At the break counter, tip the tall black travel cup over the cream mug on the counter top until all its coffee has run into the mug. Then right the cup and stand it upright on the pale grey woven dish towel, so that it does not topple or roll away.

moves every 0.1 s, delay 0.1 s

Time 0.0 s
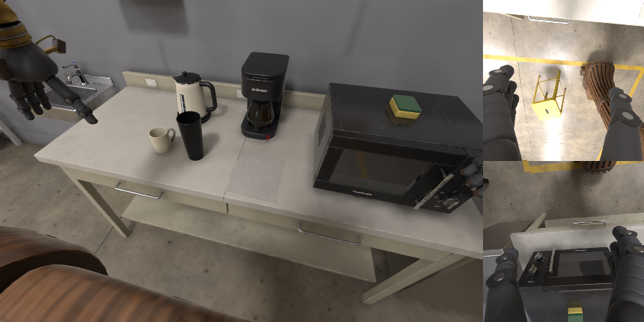C546 R614566297500600500403500526126t500425645i523574647m500574647r477574647e609479216 L398568353500600500597500474126t500576645i523426647m500426647r477426647e369511272

hold
L502504503502501499500
L505511509505502497500
L509519516509503495500
L513527523512503494500
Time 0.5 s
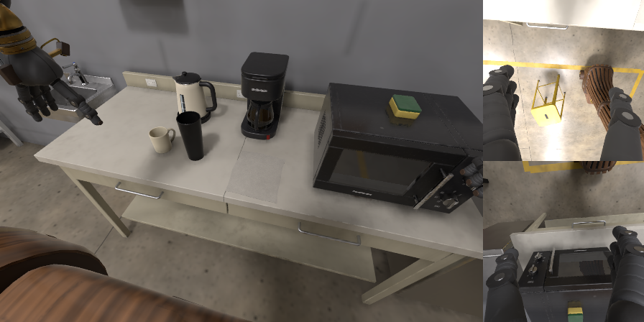C546 R614566297500600500403500526126t500425645i523574647m500574647r477574647e609479216 L401573357504600508596498472126t500576645i523426647m500426647r477426647e367516273

L515532527514504493500
L517534528515505492500
L518534529516505491500
L518535529516504491500
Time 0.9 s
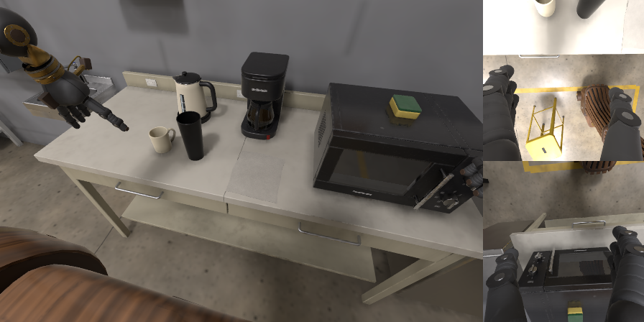C546 R614566297500600500403500526126t500425645i523574647m500574647r477574647e609479216 L408587370517594528593493464126t500576645i523426647m500426647r477426647e362533276

L518535528516504492500
Re500500500 L519534527517504492500e496557504
L518531524516504492500e498544500
L515528520514503493500e500525499
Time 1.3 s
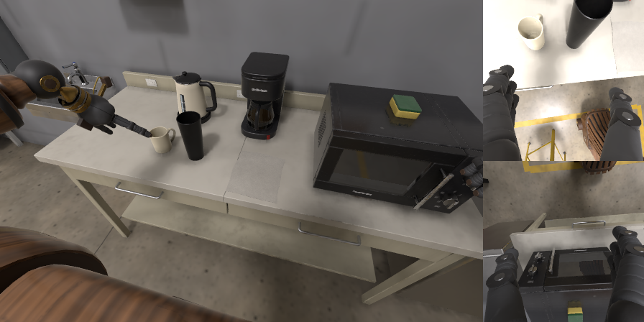C546 R614566297500600500403500526126t500425645i523574647m500574647r477574647e609479216 L416602382531582547590491456126t500576645i523426647m500426647r477426647e360554278

Re500499500 L513526517514503493500e501536498
L515527516515503493500
L516530516516503492500t500498500i500501500m500501500r500501500
L517533514517502492500t500495502i500503501m500503501r500503501
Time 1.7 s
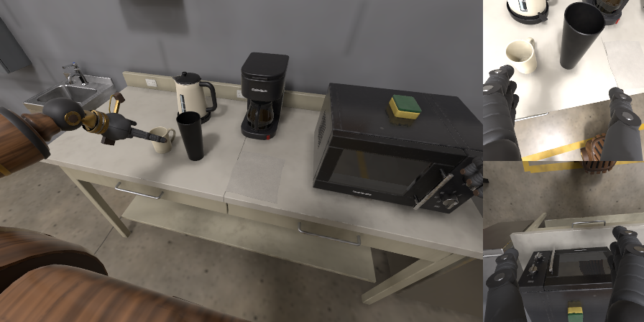C546 R614566297500600500403500526126t500425645i523574647m500574647r477574647e609479216 L424616390544563564586492449126t500575645i523427647m500427647r477427647e362575276

L517532512517501493500t500497500i500503500m500503500r500503500
L518530510517500493500t500494502i500503501m500503501r500503501
L519529508517500493500t500486504i500507502m500507502r500507502
L519527505516498494500t500498500i500502500m500502500r500502500
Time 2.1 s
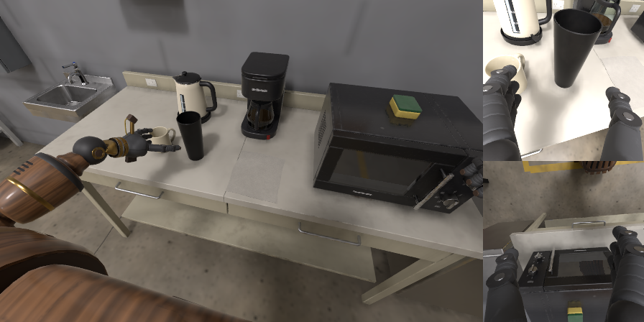C546 R614566297500600500403500526126t500425645i523574647m500574647r477574647e609479216 L432627394549543576585495447121t500569647i523430648m500430648r477430648e372601270

L518524504515497495500t500490502i500505501m500505501r500505501
L515519503512497497500t500505497i500499498m500499498r500499498
L511513502508497498500t500497500i500501500m500501500r500501500
L506507501t500485502i500508502m500508502r500508502
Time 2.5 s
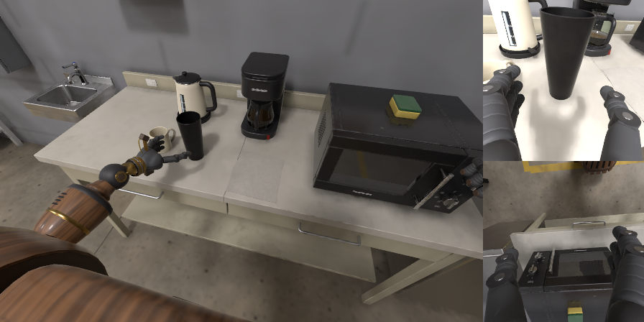C546 R614566297500600500403500526126t500425645i523574647m500574647r477574647e609479216 L438636396548526584587500451115t500566647i523433647m500433647r477433647e384618266

Lt500499499i500501500m500501500r500501500
Lt500506498i500498499m500498499r500498499
hold
L500500500t500506498i500499499m500499499r500499499
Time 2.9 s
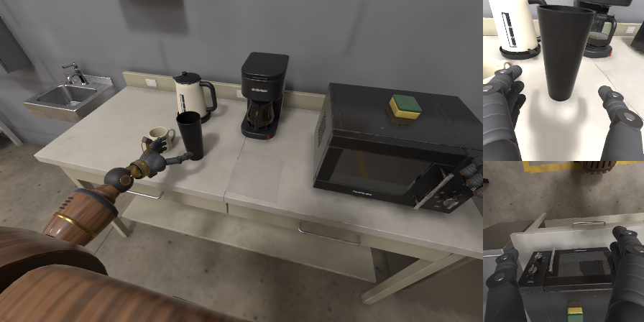C546 R614566297500600500403500526126t500425645i523574647m500574647r477574647e609479216 L439636396547525584587500451113t500565647i523434647m500434647r477434647e385619265

L502503506t500498500
L504506513t500497499
L508508520i500504499m500504499r500504499
L511510525t500493501i500503501m500503501r500503501
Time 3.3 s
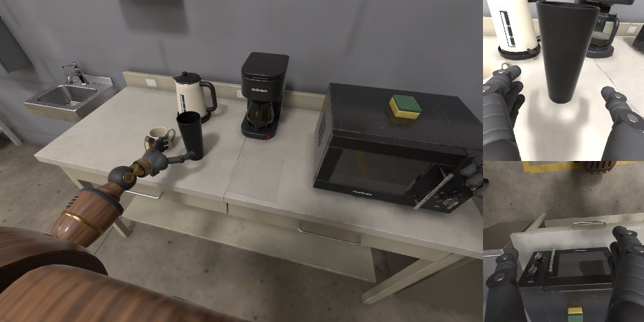C546 R614566297500600500403500526126t500425645i523574647m500574647r477574647e609479216 L441639403548525584587500451109t500564645i523437647m500437647r477437647e392623270

L514510529500500500500t500500499i500501499m500501499r500501499
L516510531t500498500i500504500m500504500r500504500
L516509529t500499499i500503499m500503499r500503499
L514508525i500504500m500504500r500504500
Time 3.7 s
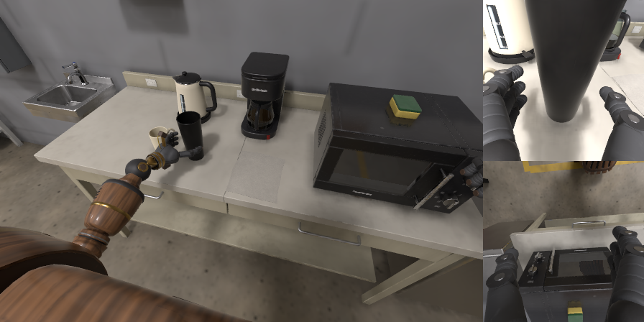C546 R614566297500600500403500526126t500425645i523574647m500574647r477574647e609479216 L448643415548525584587500451104t500562645i523440647m500440647r477440647e407628281

R500499499 L510506520t500498500i500505500m500505500r500505500
L507504514t500498500i500505500m500505500r500505500
L504501506t500497500
Lt500497500
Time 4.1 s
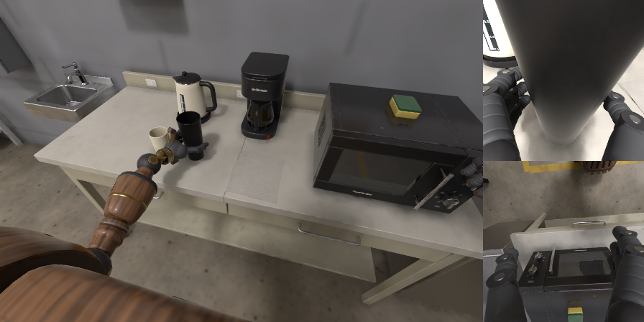C546 R614566297500600500403500526126t500425645i523574647m500574647r477574647e609479216 L451645421548525584587500451096t500559645i523445647m500445647r477445647e414628287

Lt500497500i500501500m500501500r500501500
L499500500t500497500i500505500m500505500r500505500
Lt500496500
Lt500496500i500505500m500505500r500505500
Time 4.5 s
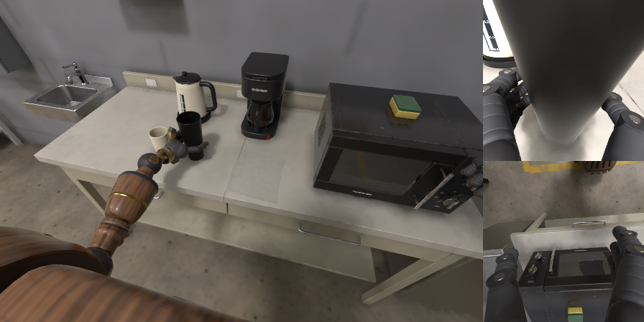C546 R614566297500600500403500526126t500425645i523574647m500574647r477574647e609479216 L451645421547525584587500451090t500556645i523448647m500448647r477448647e414628287

Lt500496500i500505500m500505500r500505500
Lt500497500i500505500m500505500r500505500
Lt500497500i500505500m500505500r500505500
Lt500496500i500505500m500505500r500505500
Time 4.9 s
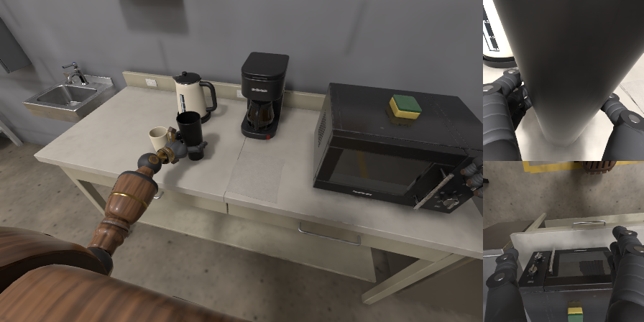C546 R614566297500600500403500526126t500425645i523574647m500574647r477574647e609479216 L451645421547525584587500451081t500553645i523454646m500454646r477454646e414628287

Lt500495500i500505500m500505500r500505500
Lt500495500i500505500m500505500r500505500
Lt500495500i500505500m500505500r500505500
Lt500500499i500505500m500505500r500505500
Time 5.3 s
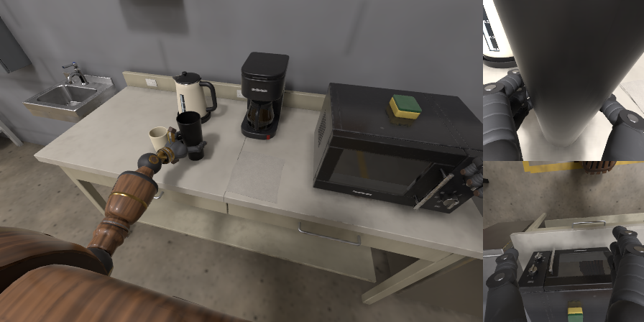C546 R614566297500600500403500526126t500425645i523574647m500574647r477574647e609479216 L451645421547525584587500451073t500549645i523459647m500458647r477458647e414628287

Lt500498500i500501500m500501500r500501500
Lt500483498i500508499m500508499r500508499
Lt500468495i500514498m500514498r500514498
Lt500461492i500519497m500519497r500519497
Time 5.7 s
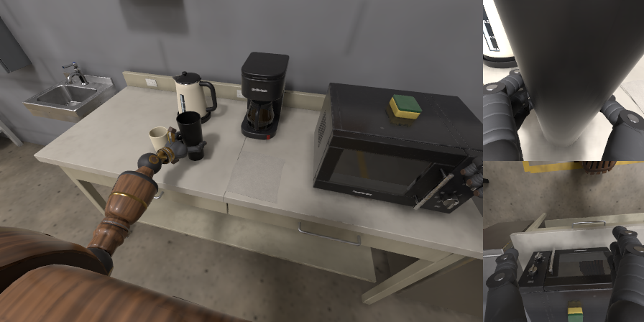C546 R614566297500600500403500526126t500425645i523574647m500574647r477574647e609479216 L451645421547525584587500451068t500545644i523460646m500460646r477459646e414628287

Lt500465492m500520497r500520497
Lt500463491i500522496m500523496r500523496
hold
Lt500464492
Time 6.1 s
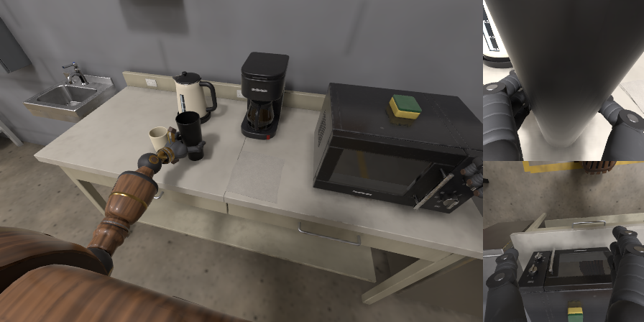C546 R614566297500600500403500526126t500425645i523574647m500574647r477574647e609479216 L451645421547525584587500451067t500544644i523461646m500460646r477459646e414628287

L500498499
L499492499500500499500
L499484500500500498500
L498478499498499495500
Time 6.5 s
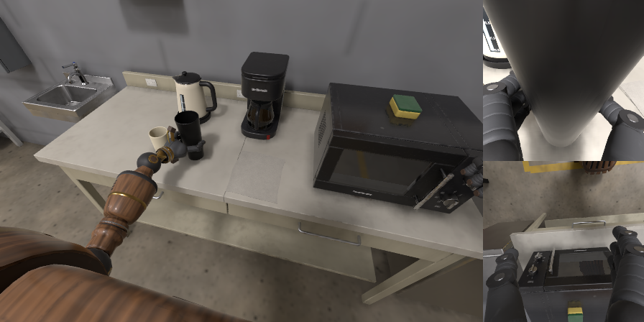C546 R614566297500600500403500526126t500425645i523574647m500574647r477574647e609479216 L451641421548525584587498451067t500544644i523461646m500460646r477459646e413628287

L496476498496498492500
L495480497495498490500
L494486498494498487500
L494491498493497486500
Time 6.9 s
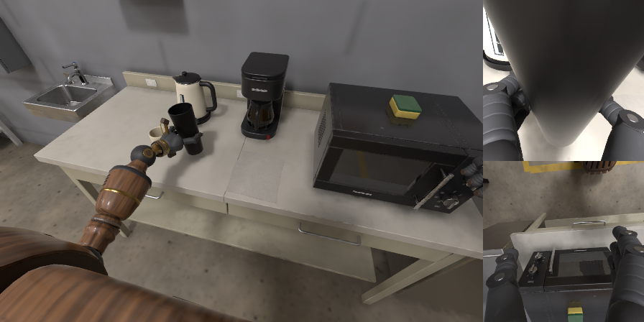C546 R614566297500600500403500526126t500425645i523574647m500574647r477574647e609479216 L449634421549524584587481455067t500544644i523461646m500460646r477459646e409626287

L494493498493497486500
L494493498493498485500
L495494498492498485500
L495496498492498486500
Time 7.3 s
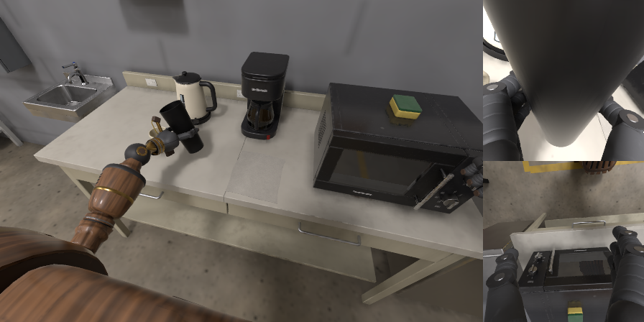C546 R614566297500600500403500526126t500425645i523574647m500574647r477574647e609479216 L446632420551523583582457462067t500544644i523461646m500460646r477459646e406624286

L495497498492498486500
L495498498492498485500
L495499498492498485500
L495500498492498487500
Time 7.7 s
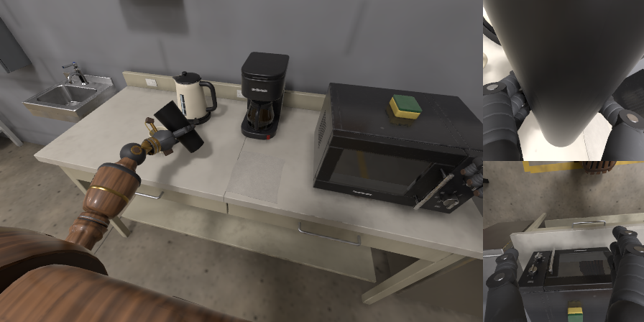C546 R614566297500600500403500526126t500425645i523574647m500574647r477574647e609479216 L444632419553521582570435471067t500544644i523461646m500460646r477459646e403623286

L496501498493499488500
L497502498494499489500
L498502499495499491500
L498502499496499493500
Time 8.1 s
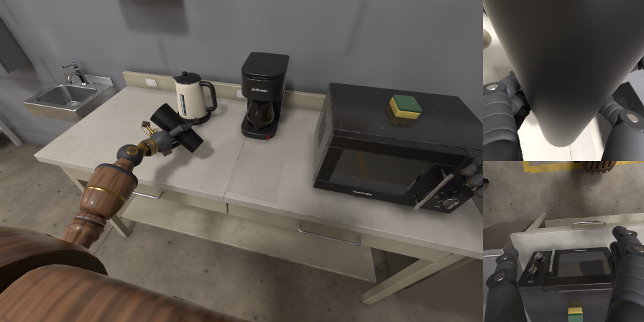C546 R614566297500600500403500526126t500425645i523574647m500574647r477574647e609479216 L443633419555520581559422479067t500544644i523461646m500460646r477459646e402623286

L499501499497500495500
L499500499498500497500
hold
hold
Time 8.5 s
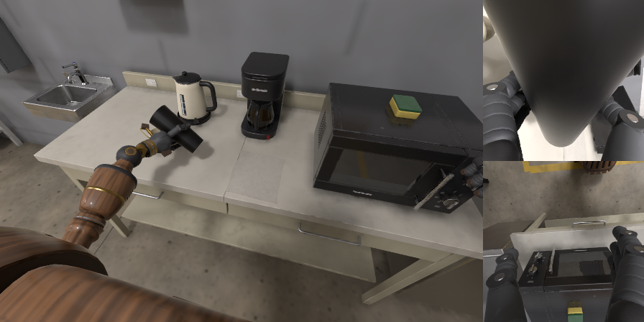C546 R614566297500600500403500526126t500425645i523574647m500574647r477574647e609479216 L442633419556520580555418482067t500544644i523461646m500460646r477459646e402623286

hold
hold
hold
L501498499
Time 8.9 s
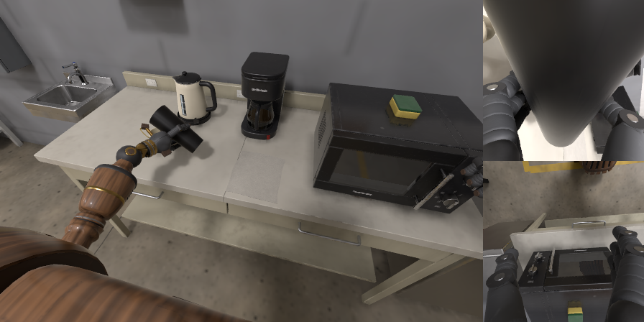C546 R614566297500600500403500526126t500425645i523574647m500574647r477574647e609479216 L442633419556520580555418482067t500544644i523461646m500460646r477459646e402623286

hold
L500498499
hold
hold
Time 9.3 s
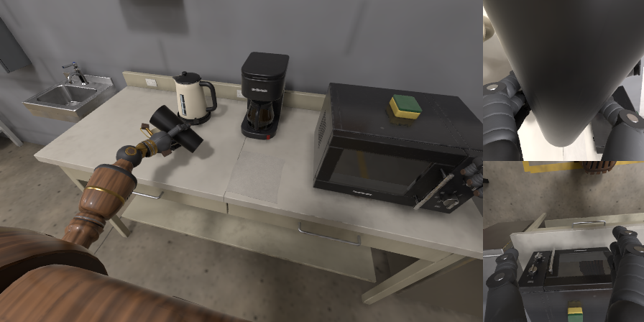C546 R614566297500600500403500526126t500425645i523574647m500574647r477574647e609479216 L442633419556520580555418482067t500544644i523461646m500460646r477459646e402623286

L501500499498500497500
L501500499497500493500
L502500499495500490500
L502500499494500488500
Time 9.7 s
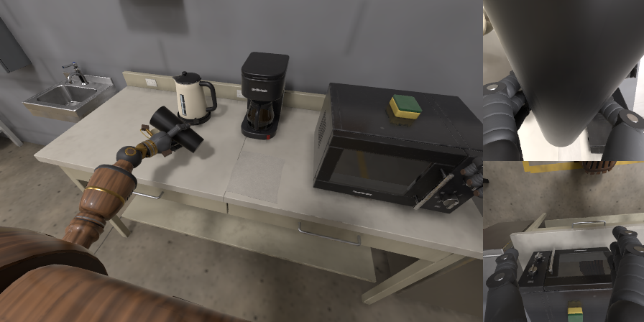C546 R614566297500600500403500526126t500425645i523574647m500574647r477574647e609479216 L443634418558518579547413486067t500544644i523461646m500460646r477459646e403623286

L501499499494500487500
L500498499495500488500
L499497499496500490500
L499496499496500492500
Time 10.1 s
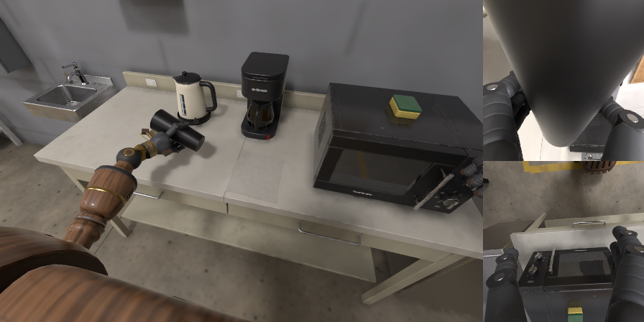C546 R614566297500600500403500526126t500425645i523574647m500574647r477574647e609479216 L443633418561514578529404494067t500544644i523461646m500460646r477459646e403623287

L500495500497500493500
L500495500497500495500
L499496499498500496500
L499496499498500496500
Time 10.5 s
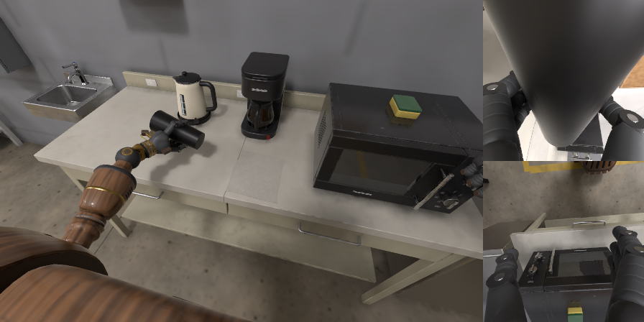C546 R614566297500600500403500526126t500425645i523574647m500574647r477574647e609479216 L443632418562512578522402498067t500544644i523461646m500460646r477459646e402622287

L499496500498500496500t500463491
L499495500499500496500
L499496500499500497500
L499496500498500497500
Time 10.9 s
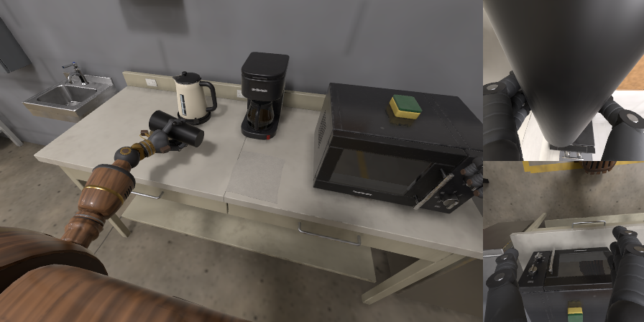C546 R614566297500600500403500526126t500425645i523574647m500574647r477574647e609479216 L443630418563510577516401500067t500544644i523461646m500459646r477459646e402622288

L499495500498500497500
L499495499499500497500
L499495499499500497500
L499495500498500497500
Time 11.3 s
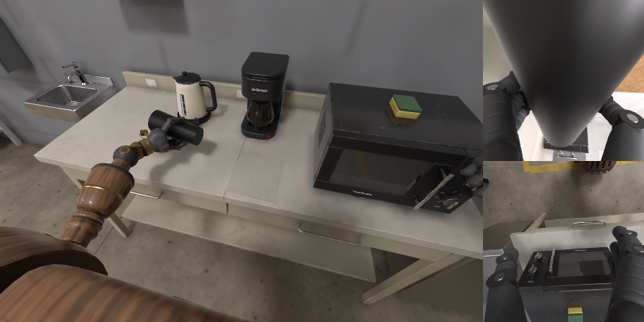C546 R614566297500600500403500526126t500425645i523574647m500574647r477574647e609479216 L442629418563509577511401503067t500544644i523461646m500459646r477459646e402621288

L499495500498500497500
L499496500499500497500
L499496500499500497500
L498495500498500497500
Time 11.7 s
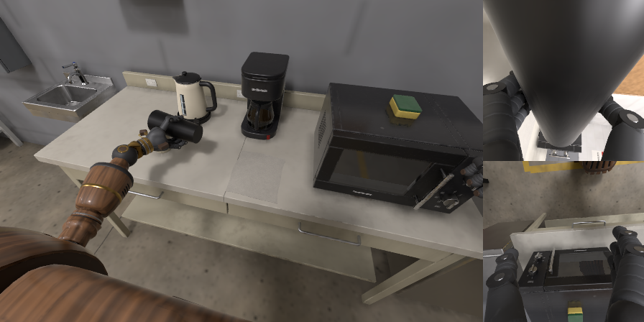C546 R614566297500600500403500526126t500425645i523574647m500574647r477574647e609479216 L442627419564508577506400505067t500544644i523461646m500459646r477459646e401621288

L498495500498500497500
L499495500499500497500
L499495500499500496500
L498495501498500496500
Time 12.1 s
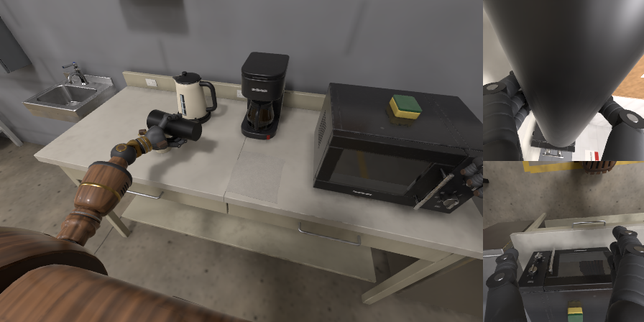C546 R614566297500600500403500526126t500425645i523574647m500574647r477574647e609479216 L441625419564506577500400507067t500544644i523461646m500460646r477459646e401620289

L497494501498500496500
L497493501498500496500
L497493501498500495500
L496492501497500494500
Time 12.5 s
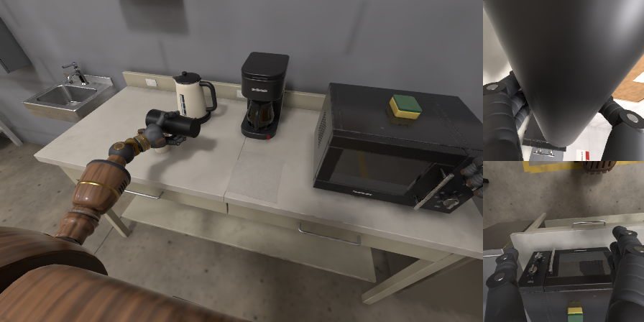C546 R614566297500600500403500526126t500425645i523574647m500574647r477574647e609479216 L440623420564504576493401511067t500544644i523461646m500460646r477459646e400619289

L495491501496500492500
L495491502496500492500
L495492502497500492500
L495493502497500493500
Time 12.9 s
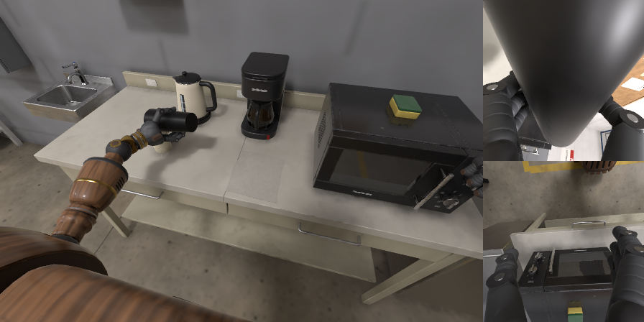C546 R614566297500600500403500526126t500425645i523574647m500574647r477574647e609479216 L438619421565501576481403517067t500544644i523461646m500460646r477459646e399618291

L497495501
L499497500
hold
hold
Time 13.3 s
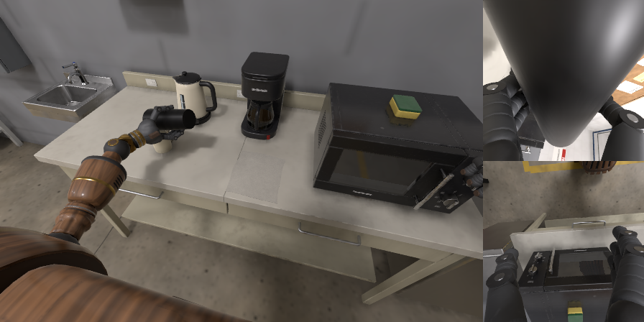C546 R614566297500600500403500526126t500425645i523574647m500574647r477574647e609479216 L437618421565500576478404518067t500544644i523461646m500460646r477459646e399617291

hold
hold
hold
hold
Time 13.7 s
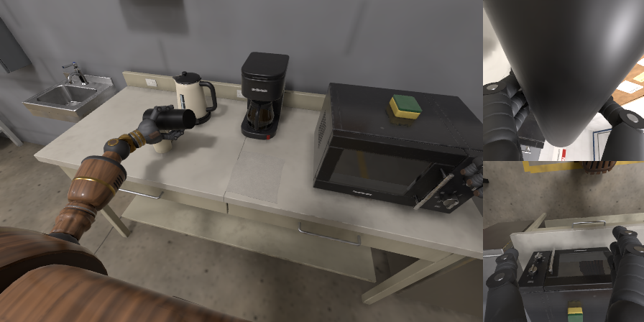C546 R614566297500600500403500526126t500425645i523574647m500574647r477574647e609479216 L437618421565500576478404518067t500544644i523461646m500460646r477459646e399618291

hold
hold
hold
hold
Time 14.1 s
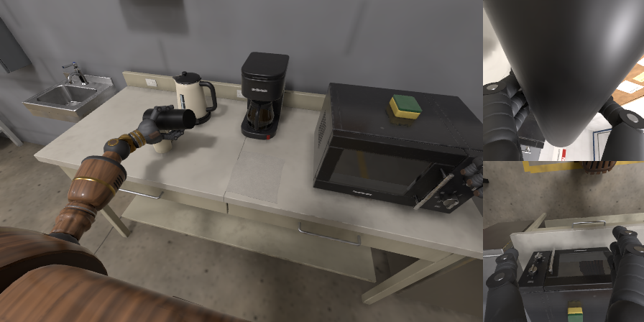C546 R614566297500600500403500526126t500425645i523574647m500574647r477574647e609479216 L437618421565500576478404518067t500544644i523461646m500460646r477459646e399618291

hold
hold
hold
hold
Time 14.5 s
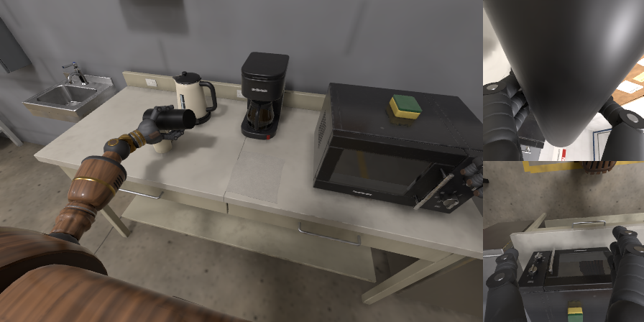C546 R614566297500600500403500526126t500425645i523574647m500574647r477574647e609479216 L437618421565500576478404518067t500544644i523461646m500460646r477459646e399618291

hold
hold
hold
hold
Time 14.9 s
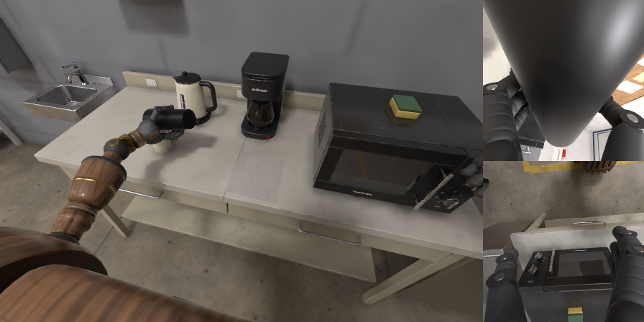C546 R614566297500600500403500526126t500425645i523574647m500574647r477574647e609479216 L437618421565500576478404518067t500544644i523461646m500460646r477459646e399618291

hold
hold
hold
hold
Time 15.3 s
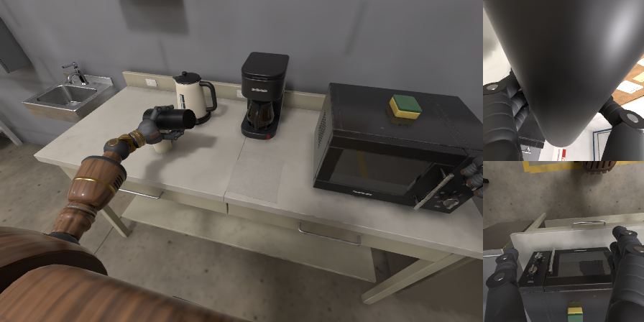C546 R614566297500600500403500526126t500425645i523574647m500574647r477574647e609479216 L437618421565500576478404518067t500544644i523461646m500460646r477459646e399618291

hold
hold
hold
L502502498501500503500
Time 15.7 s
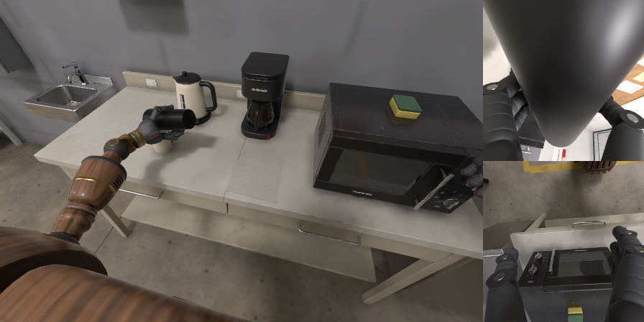C546 R614566297500600500403500526126t500425645i523574647m500574647r477574647e609479216 L437618421565500576478404518067t500544644i523461646m500460646r477459646e399618291

L504505497503500506500
L506508497505500510500
L508510496506500512500
L509511496507500514500
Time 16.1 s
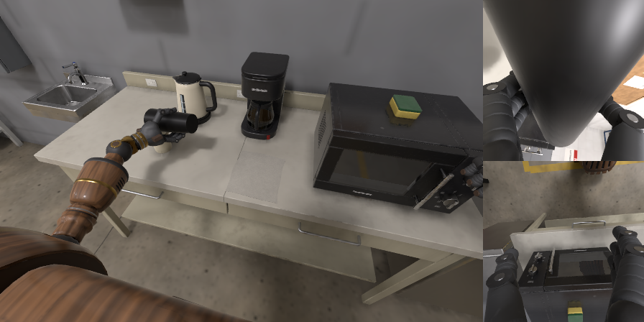C546 R614566297500600500403500526126t500425645i523574647m500574647r477574647e609479216 L439622420565503576492401511067t500544644i523461646m500460646r477459646e400619290

L510511495507500515500
L512509495508500516500
L513507495509500516500
L514505494509500515500
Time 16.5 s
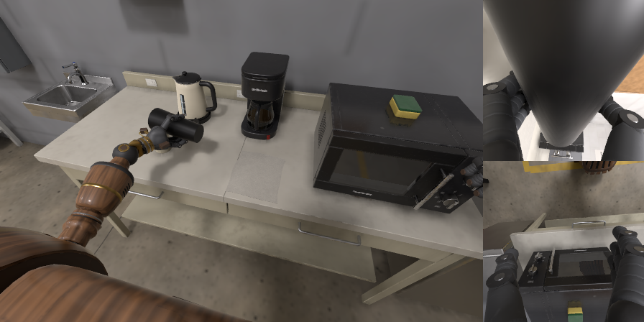C546 R614566297500600500403500526126t500425645i523574647m500574647r477574647e609479216 L444627418563509577516401499067t500544644i523461646m500460646r477459646e402622287

L516505493509501515500
L519503493510501514500
L521502493510501514500
L522502492510502514500
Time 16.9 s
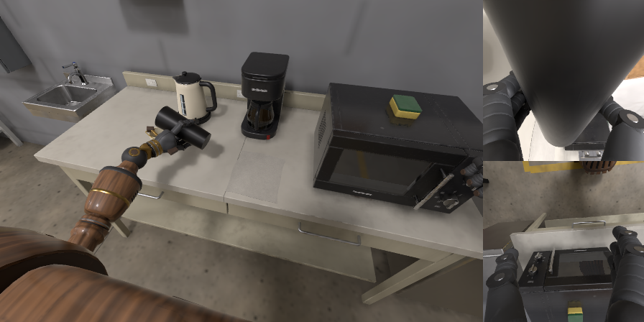C546 R614566297500600500403500526126t500425645i523574647m500574647r477574647e609479216 L453629415562511578537409484067t500544644i523461646m500460646r477459646e406625285

L523500491510502514500
L525500491510502514500
L526500491510503514500
L528500491510503514500
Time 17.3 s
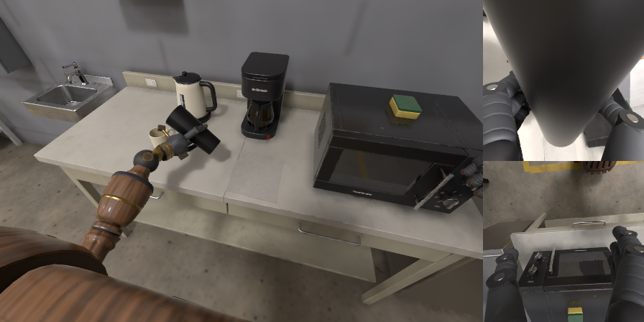C546 R614566297500600500403500526126t500425645i523574647m500574647r477574647e609479216 L465629411562512578557425467067t500544644i523461646m500460646r477459646e412630282

L529500490510504514500
L530500490510504514500
L530501490510504513500
L531501489510505513500
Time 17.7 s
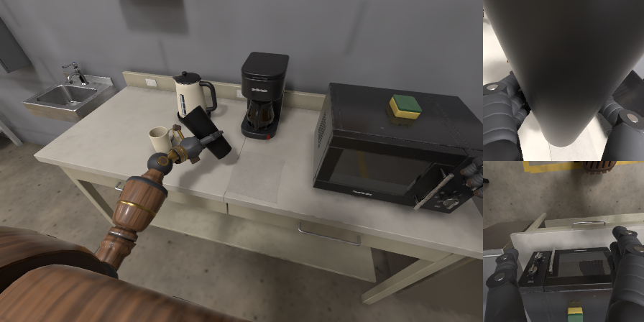C546 R614566297500600500403500526126t500425645i523574647m500574647r477574647e609479216 L477630407563513576567442454067t500544644i523461646m500460646r477459646e421634280

L532501489510505514500
L534501489509505514500
L535502488509506514500
L535503488509506514500
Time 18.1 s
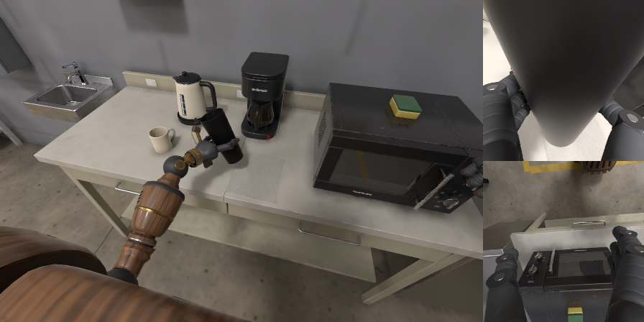C546 R614566297500600500403500526126t500425645i523574647m500574647r477574647e609479216 L492631402566516573573465442067t500544644i523461646m500460646r477459646e432637278

L536505488508506514500
L538507487508507514500
L538509487507507513500
L534512488506506511500
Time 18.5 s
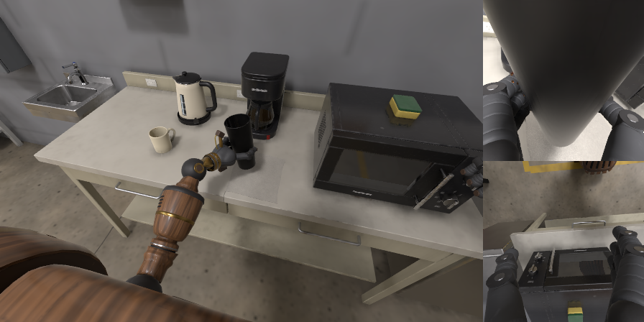C546 R614566297500600500403500526126t500425645i523574647m500574647r477574647e609479216 L509635397569521569572489432067t500544644i523461646m500460646r477459646e447639275

L528514490505505509500
L518516493502503506500
L510514496501502503500
L505511498
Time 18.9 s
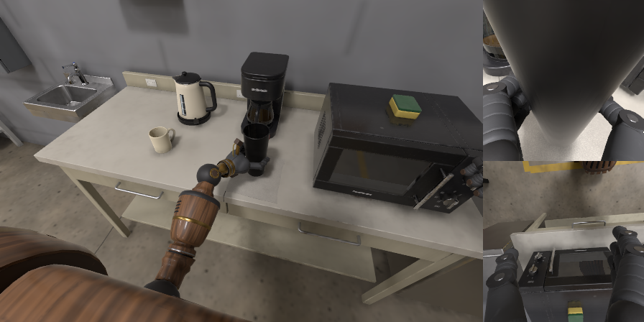C546 R614566297500600500403500526126t500425645i523574647m500574647r477574647e609479216 L517642393570525567569499428067t500544644i523461646m500460646r477459646e454639272

L502508499
L500506499500500501500
L500504499
hold
